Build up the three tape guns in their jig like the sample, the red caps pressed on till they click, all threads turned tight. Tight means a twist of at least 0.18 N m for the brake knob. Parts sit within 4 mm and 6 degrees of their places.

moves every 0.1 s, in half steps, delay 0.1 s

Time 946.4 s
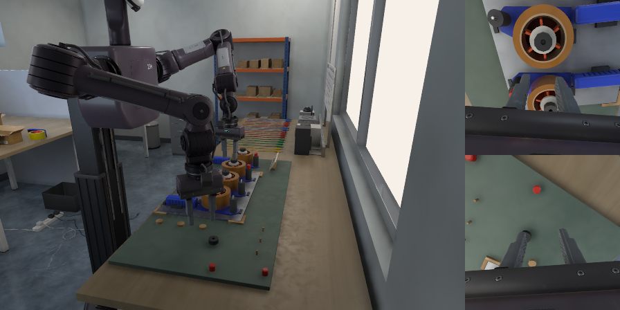C519 R479609430500600500410500455047e415509409 L497604548500600500408501540036e487495611

R520540555502424498500 L533480593500468500500
R511534540502428498500 L533478591502470500500
R505524520500444498500 L533478591502470500500
R500516508500460500500 L533480591500468500500
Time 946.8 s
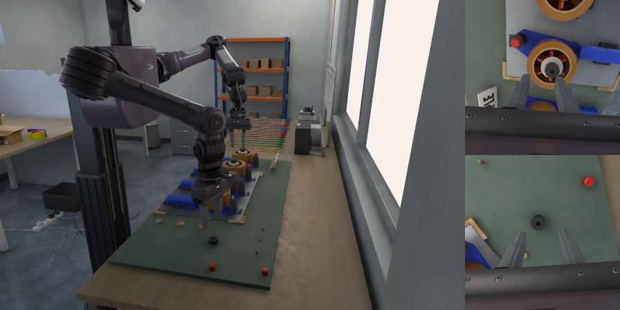C519 R484617443500600500449500414047e426512413 L506600568500600499401500517036e479499630

R500508504500480500500e510510504 L531482585500470500500
L529486579502470500500
L524492563502470500500
L516500547502470500500
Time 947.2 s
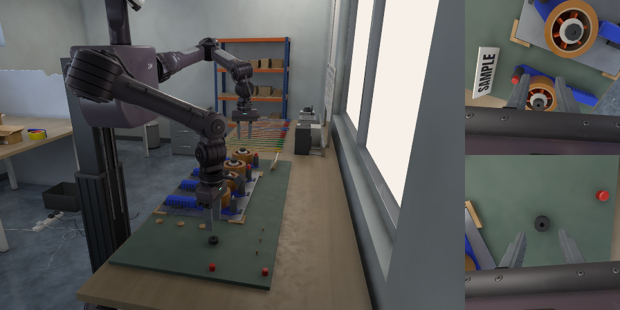C519 R485620444500600500466500406047e428513414 L513596587500600499400500493036e470501642

L511504530500476500500
L505506516500484500500
L500504506
hold
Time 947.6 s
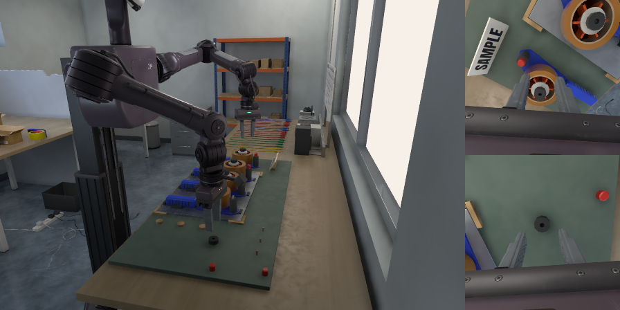C519 R485620444500600500466500406047e428513414 L516597595500600499403499475036e467503645

hold
hold
L498498500500498500500
R496506500500498500500
R496520500500496500500
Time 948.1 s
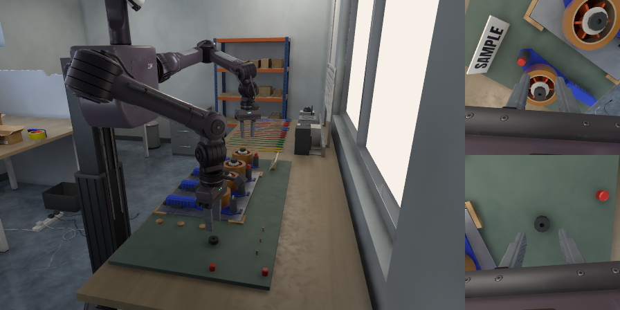C519 R485620444500600500466500406047e428513414 L516597595500600499403499474036e467503645

R498536500500496500500
R498546500500496498500e510532504
R496546500e506538502
R496540500500498500500 L496498500e504494494
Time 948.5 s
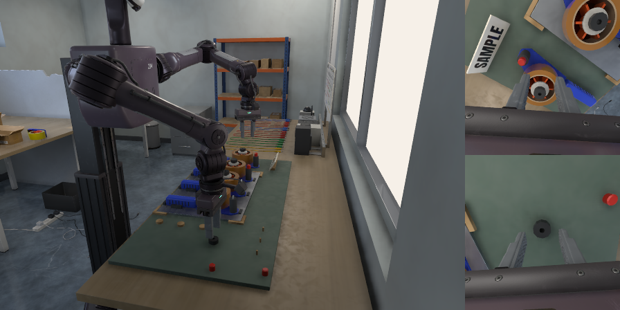C519 R485626444500600500468500405047e429517414 L516597595500600499404499474036e467503645

R500528500
R498518502
R498510502
hold
